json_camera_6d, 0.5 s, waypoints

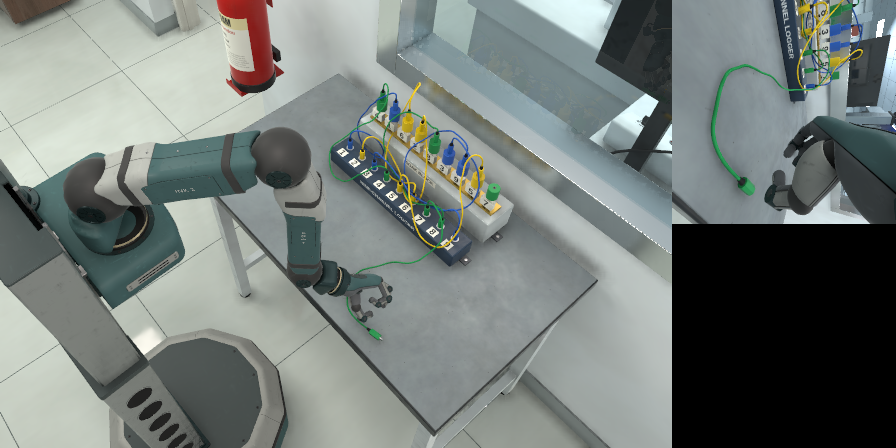R 99 207 1398, 40 84 36, 78 -52 34, 13, tips 17 28 107, 17 67 108, 7 44 74. Base. Camera 2125, -1 -57 -82
{"arm": {"position": [0.099, 0.207, 1.398], "rotation": [-0.471, -0.148, 0.870, 0.785, -0.520, 0.337], "gripper": 0.013, "thumb": [0.017, 0.028, 0.107], "index": [0.017, 0.067, 0.108], "middle": [0.007, 0.044, 0.074]}, "base": [0.000, 0.000, 0.000]}

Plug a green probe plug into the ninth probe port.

{"arm": {"position": [0.090, 0.245, 1.398], "rotation": [-0.438, -0.184, 0.880, 0.824, -0.473, 0.311], "gripper": 0.013, "thumb": [0.018, 0.027, 0.107], "index": [0.017, 0.067, 0.108], "middle": [0.007, 0.044, 0.074]}, "base": [0.000, 0.000, 0.001]}
